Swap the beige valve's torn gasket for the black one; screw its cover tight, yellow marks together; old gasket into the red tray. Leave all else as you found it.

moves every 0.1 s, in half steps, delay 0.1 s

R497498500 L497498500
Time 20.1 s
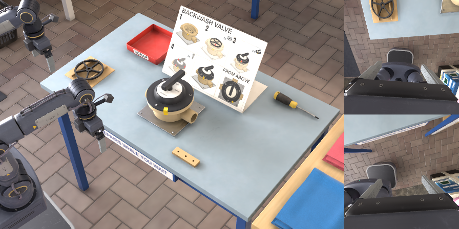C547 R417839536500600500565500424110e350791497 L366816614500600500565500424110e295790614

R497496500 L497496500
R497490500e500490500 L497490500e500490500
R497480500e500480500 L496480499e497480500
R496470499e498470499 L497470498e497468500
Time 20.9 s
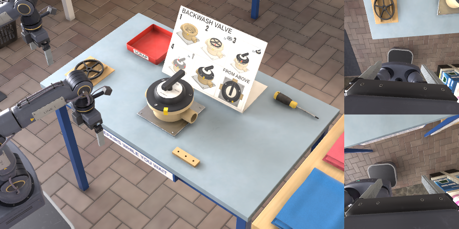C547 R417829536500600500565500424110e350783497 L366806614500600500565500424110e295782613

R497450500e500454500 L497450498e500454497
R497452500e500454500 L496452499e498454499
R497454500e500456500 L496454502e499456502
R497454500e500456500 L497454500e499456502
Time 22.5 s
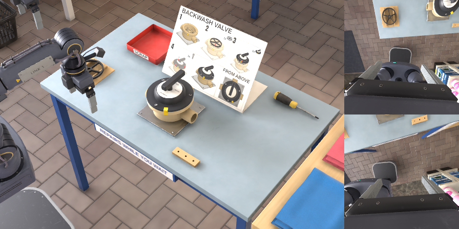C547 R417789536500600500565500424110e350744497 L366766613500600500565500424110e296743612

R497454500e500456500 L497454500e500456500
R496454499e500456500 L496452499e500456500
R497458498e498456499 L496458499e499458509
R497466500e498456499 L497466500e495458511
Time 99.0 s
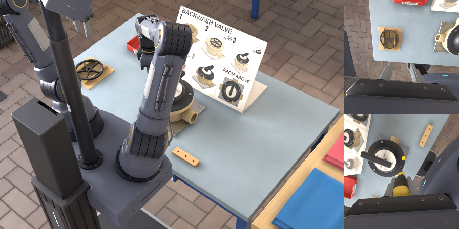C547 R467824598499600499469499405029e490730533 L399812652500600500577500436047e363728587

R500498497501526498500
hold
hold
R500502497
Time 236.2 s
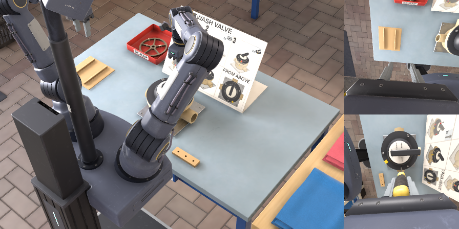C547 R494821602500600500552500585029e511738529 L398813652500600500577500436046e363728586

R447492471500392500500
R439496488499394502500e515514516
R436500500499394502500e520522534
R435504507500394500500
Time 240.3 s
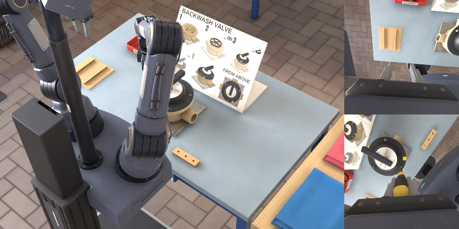C547 R466825598500600499481499402029e484728533 L398813652500600500577500436046e364728587

R501506498500528500500
hold
hold
R501498498
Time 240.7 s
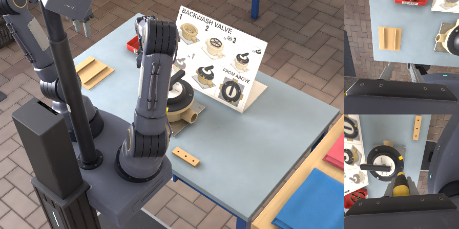C547 R467826598500600499450500413029e481727532 L398813652500600500577500436046e364728587

R500490497500494500500
R500490497500452500500
R498494496502406501500
R501498496502384501500
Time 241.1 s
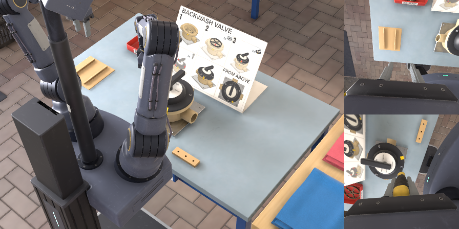C547 R466824598500600499472500404029e482727532 L398813652500600500577500436046e364728587

R502498494500380500500
R502498494500380500500
R501498496500380500500
R501498496500380500500
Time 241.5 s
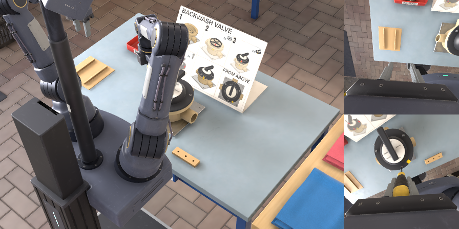C547 R467824598500600500556500417029e488729532 L398813652500600500577500436046e364728587

R501498496500376500500
R502498497500376500500e535514503
R502500497500378500500
R502500497500380500500
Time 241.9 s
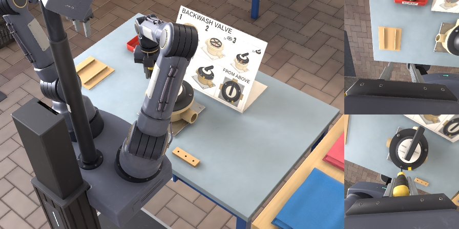C547 R467824597500600500598500482029e494731532 L398813652500600500577500436046e364728587

R502498497500378500500
R501498498500376500500
R502498501500380500500
R500500500500380500500
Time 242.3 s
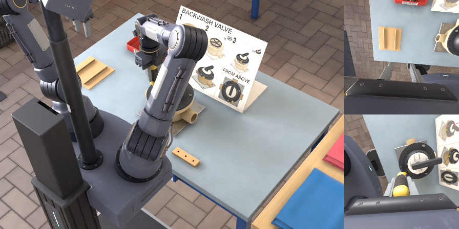C547 R468824597500600500569500573029e500734534 L398813652500600500577500436046e363728586

R500500500500376500500
R501498498500376500500
R500498500500378500500e538526513
R500498500502378501500
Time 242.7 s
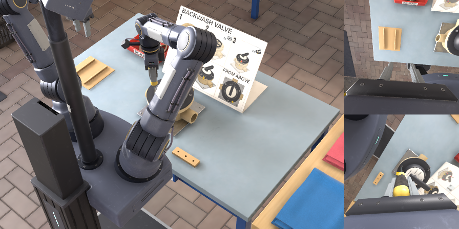C547 R468824598500600500497500600029e506738536 L398813652500600500577500436046e363728586

R498500499500380500500
R497500498500378500500
R496498499500386500500
R498498499500426500500
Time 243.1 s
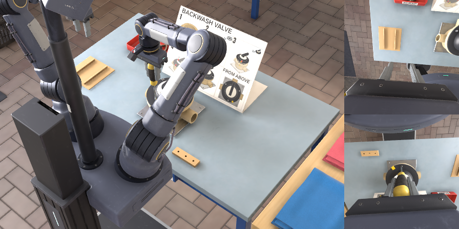C547 R467824598500600500420500561029e514744539 L398813652500600500577500436046e363728586

hold
hold
R500500497500500500500
hold
hold
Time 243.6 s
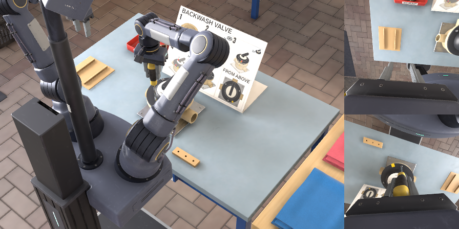C547 R467824598500600500405500531029e516746540 L398813652500600500577500436046e363728586

hold
R501502496
R501506496
R500510497500508500500
R501506498500550500500
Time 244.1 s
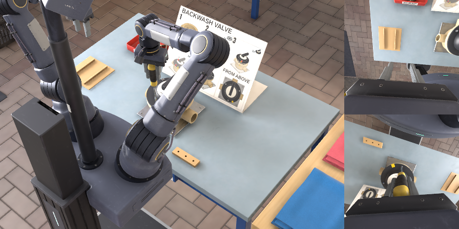C547 R467825598500600500405500532029e516746540 L398813652500600500577500436046e363728586

R502506497500594500500
R502504497500618500500
R501504496501622498500e472476487
R501504496501624498500
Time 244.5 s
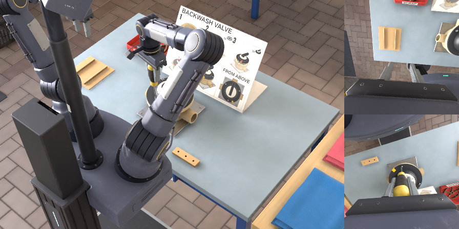C547 R468826598500600499446500584029e512742539 L398813652500600500577500436046e364728586

R501504496501622498500
R501504496500622500500
R499504494501624498500
R499504494501624498500
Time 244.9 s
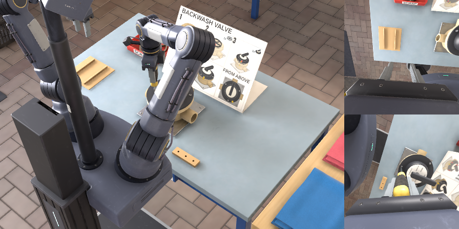C547 R468826598500600499520501598029e505737536 L398813652500600500577500436046e364728587

R498504496501624498500
R498504496500622500500
R498504496500624500500
R498504496503622500500
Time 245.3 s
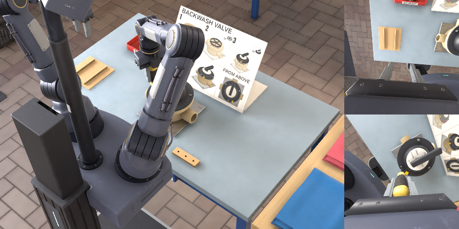C547 R467826597500600500589500545029e498733534 L398813652500600500577500436046e364728586

R498504496501622498500
R498504499500626500500
R498504499500624500500
R498504499501622498500e477492501
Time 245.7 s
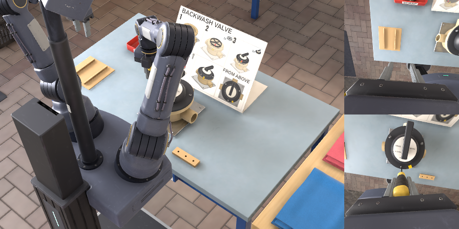C547 R467826597500600500586500448029e492730533 L398813652500600500577500436046e364728586

R498504499501624498500
R500504500501624498500
R500504500501622498500
R500504500501622498500
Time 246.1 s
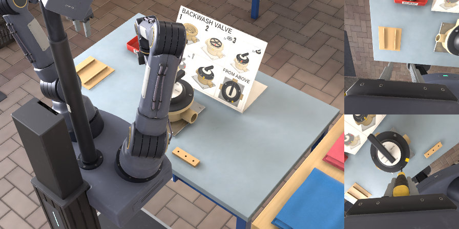C547 R467826598500600499513499401029e487729533 L398813652500600500577500436046e364728587

R501504498501616498500
R501504498501574498500
R501504498500528500500
hold
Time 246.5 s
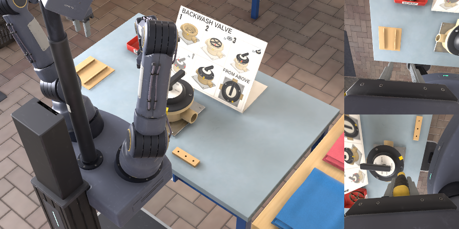C547 R467826598500600500450500413029e481727532 L398813652500600500577500436046e364728587

hold
R500496497
R500490497501492498500
R501488496503450500500
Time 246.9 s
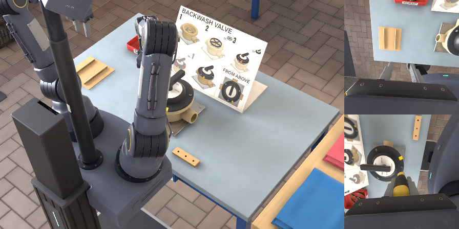C547 R467825598500600499450500413029e481727532 L398813652500600500577500436046e364728587

R499494494502406501500
R499498494499384502500
R501498496498378499500
R501498496500380500500
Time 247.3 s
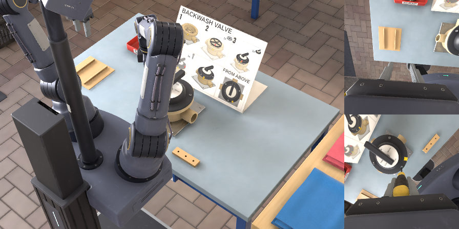C547 R467824598500600500515500401029e485728532 L398813652500600500577500436046e364728586

R501498496500378500500
R501498496500380500500
R501500496500380500500
R504500495500376500500
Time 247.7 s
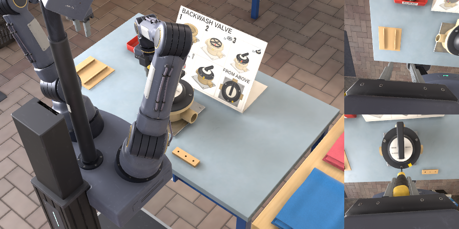C547 R467824597500600500586500449029e490729532 L398813652500600500577500436046e364728586

R504498495500376500500
R502498497500378500500e534516507
R501500498500378500500
R501500498500378500500
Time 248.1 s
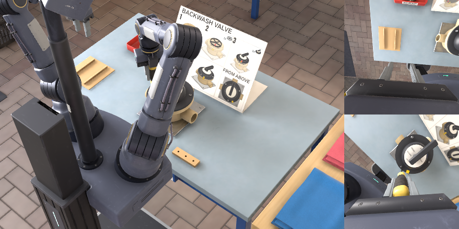C547 R467824597500600500593500537029e497732533 L398813652500600500577500436046e364728586

R500498500500380500500
R500498500500376500500
R501498498500376500500
R500498500500380500500
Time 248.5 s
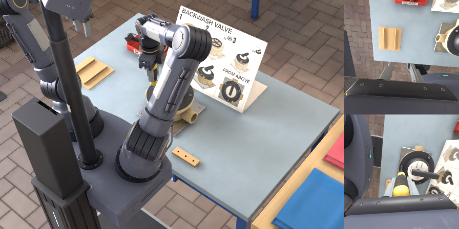C547 R468824598500600500540500592029e503735535 L398813652500600500577500436046e363728586

R500500500500380500500
R500500500500378500500
R498498499500378500500e538530515
R498498499502378501500
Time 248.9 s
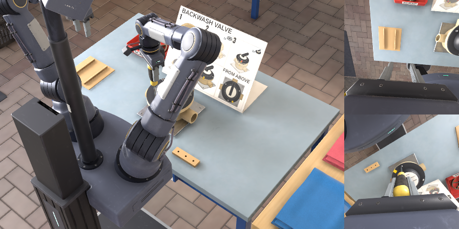C547 R468824598500600500445500583029e509740537 L398813652500600500577500436046e363728586

R498500499502386501500
R498500499500428500500
R498498499500472500500
hold
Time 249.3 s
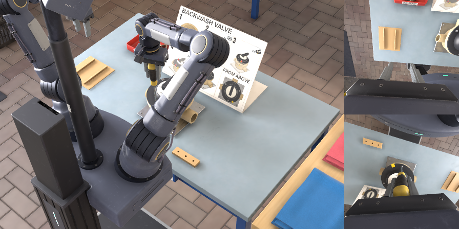C547 R467824598500600500405500532029e516746540 L398813652500600500577500436046e363728586

hold
R501500496
R501504496
R501508496
R500510497500508500500
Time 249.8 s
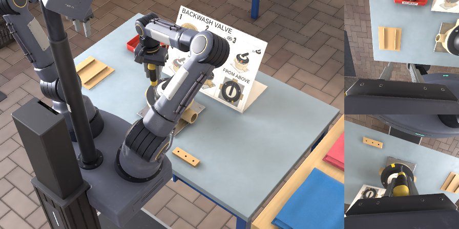C547 R467825598500600500405500532029e516746540 L398813652500600500577500436046e363728586

R500506497500550500500
R501506496500594500500
R501506496500618500500
R501504496500624500500
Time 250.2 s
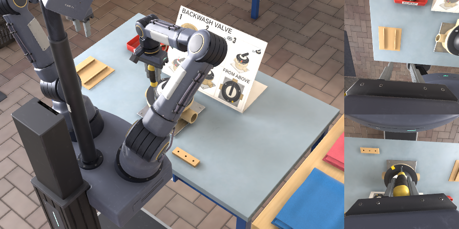C547 R467826598500600500415500553029e513743539 L398813652500600500577500436046e364728587

R501504496500622500500
R501504496500624500500
R499504494500622500500
R499504494500622500500
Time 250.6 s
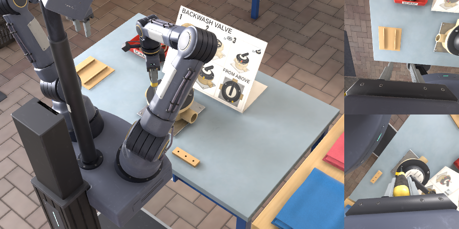C547 R468826598500600500499500600029e506737536 L398813652500600500577500436046e364728587

R499504494500622500500e475486494
R498504496500626500500
R498504496500626500500
R498504496500622500500
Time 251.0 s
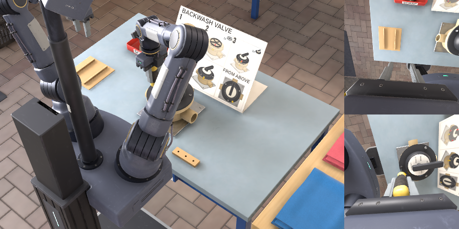C547 R468826597500600500578500563029e500734534 L398813652500600500577500436046e364728587

R498504496500622500500
R497504498500622500500
R497504498500624500500
R497504498500624500500
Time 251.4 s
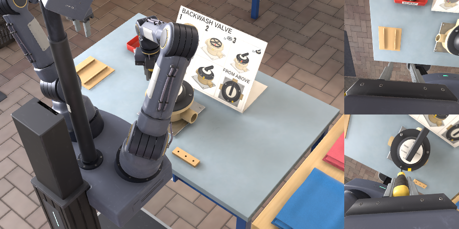C547 R467826597500600500598500480029e494731533 L398813652500600500577500436046e364728587

R498504499500624500500
R498504499500624500500
R498504499500626500500
R498504499501626498500
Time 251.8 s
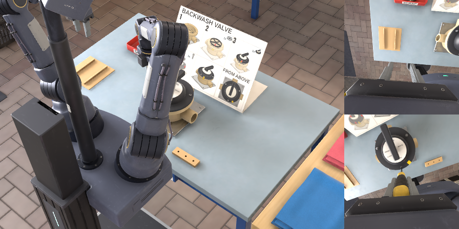C547 R467826597500600500546500411029e487729533 L398813652500600500577500436046e364728587

R498504499501624498500
R501504498500614500500
R501504498500572500500
R500504497500528500500
